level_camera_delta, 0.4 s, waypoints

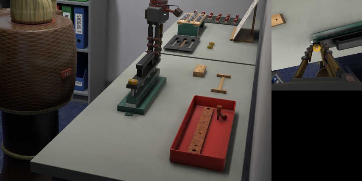R 97 456 1565, 0 100 0, -47 0 -88, 27. Base. Camera 574, 2 36 93, 100 -5 0

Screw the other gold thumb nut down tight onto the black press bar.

R500499500500512499492 B500500500
